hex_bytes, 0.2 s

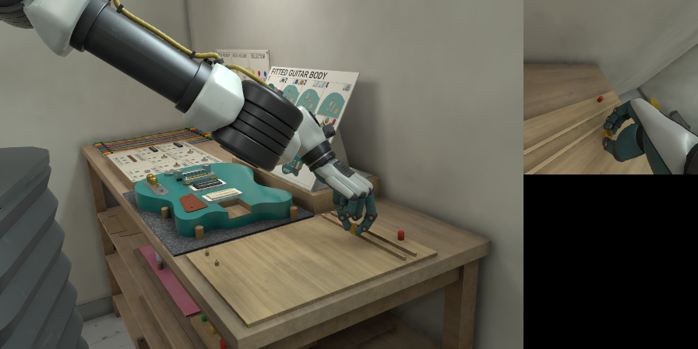R 157 388 866, 0 100 1, 85 0 -52, 10, tips 14 35 124, 24 60 125, 6 60 125, -10 43 56, -22 42 51. Base. Camera 1272, -2 30 95, 100 7 0

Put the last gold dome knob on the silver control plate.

8017E47D18018007F2FFF800800800800800800800800800800800800800800800800800800
